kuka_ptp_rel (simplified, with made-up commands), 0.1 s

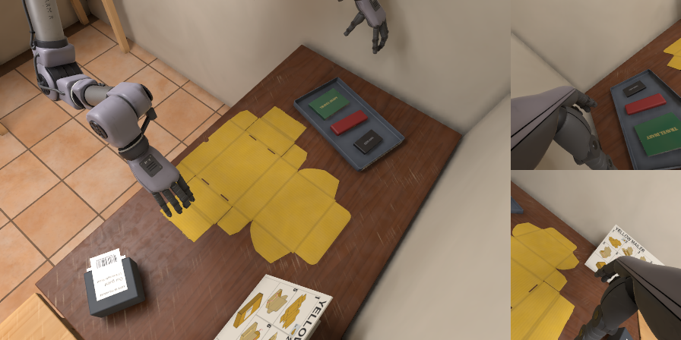R joints 6 21 111 18 -79 8, 503 -363 1039, 0 0 -100, 100 0 0, 96, tips 15 -12 123, 26 105 124, 5 106 125, -16 106 122, -40 102 103. L joints 23 23 87 24 -73 -1, 590 426 1039, 0 0 -100, -100 0 0, 96, tips 15 12 123, 26 -105 124, 5 -106 125, -16 -106 122, -40 -102 103. Torso joints 693. Base. Camera 860 -527 1769, -27 40 -87, 78 63 5

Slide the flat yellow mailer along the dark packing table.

R: PTP_REL {A1 -0.31, A2 0.02, A3 0.22, A4 -0.01, A5 0.01, A6 0.09}
L: PTP_REL {A1 -0.30, A2 0.15, A3 0.27, A4 0.10, A5 -0.04, A6 0.10}
SET_base({forward 15.3, left -6.8, turn_left -0.45})
